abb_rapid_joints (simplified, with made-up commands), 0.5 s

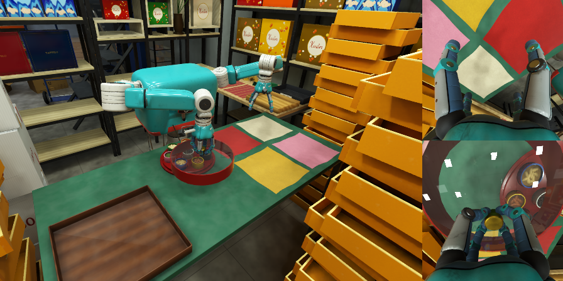R joints 105 49 -83 93 -73 86 115, 487 -138 143, 0 0 -100, -64 77 0, 15, tips 0 -13 123, 16 0 123, 0 15 123, -13 0 123. L joints 91 80 -57 119 -68 101 -27, 382 291 209, -1 0 -100, 0 -100 0, 126, tips 0 73 123, 73 0 123, 0 -73 123, -73 0 123. Torso joints 322. Base. Camera 1097 -560 648, -68 52 -52, 59 81 4
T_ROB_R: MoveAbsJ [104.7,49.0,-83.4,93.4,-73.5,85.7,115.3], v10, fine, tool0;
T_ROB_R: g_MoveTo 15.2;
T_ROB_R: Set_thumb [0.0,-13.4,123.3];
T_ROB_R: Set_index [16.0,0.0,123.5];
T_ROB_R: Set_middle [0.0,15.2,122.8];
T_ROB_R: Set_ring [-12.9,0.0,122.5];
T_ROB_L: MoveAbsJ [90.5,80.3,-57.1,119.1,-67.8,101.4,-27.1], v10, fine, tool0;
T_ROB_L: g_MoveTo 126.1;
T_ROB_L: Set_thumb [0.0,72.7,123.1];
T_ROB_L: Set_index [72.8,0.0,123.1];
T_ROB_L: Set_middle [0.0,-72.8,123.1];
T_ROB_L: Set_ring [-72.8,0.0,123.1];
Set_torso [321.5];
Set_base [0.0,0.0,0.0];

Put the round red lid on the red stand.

T_ROB_R: MoveAbsJ [105.7,52.2,-81.9,108.0,-72.3,84.2,124.0], v150, fine, tool0;
T_ROB_R: g_MoveTo 0.3;
T_ROB_R: Set_thumb [1.0,8.6,109.4];
T_ROB_R: Set_index [-17.0,0.0,100.4];
T_ROB_R: Set_middle [3.0,-14.8,101.8];
T_ROB_R: Set_ring [15.0,0.0,102.5];
Set_base [0.2,0.0,0.0];
